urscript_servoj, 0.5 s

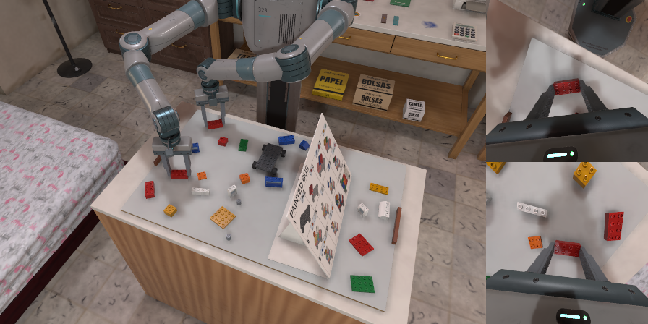R joints 86 36 -100 79 -91 78 32, 702 -264 892, 0 0 -100, 20 -98 0, 62. L joints 93 -14 -108 95 -89 71 -47, 408 -210 891, 0 0 -100, -40 92 0, 62. Torso joints 738. Base. Camera 1447 166 1876, -64 -16 -75, -22 98 -2
servoj([1.5080, 0.6266, -1.7389, 1.3769, -1.5864, 1.3559, 0.5539]) # right
rq_move(131) # right
servoj([1.6159, -0.2508, -1.8914, 1.6636, -1.5594, 1.2370, -0.8246]) # left
rq_move(131) # left
set_torso([0.738])
set_base([0.000, 0.000, 0.0000])

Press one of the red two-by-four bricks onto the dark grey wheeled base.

servoj([1.5689, 0.6775, -1.7220, 1.4117, -1.5513, 1.4161, 0.5520]) # right
rq_move(151) # right
servoj([1.6844, -0.1964, -1.8567, 1.6673, -1.4904, 1.2538, -0.8007]) # left
rq_move(151) # left
set_torso([0.737])
set_base([0.000, 0.000, 0.0001])
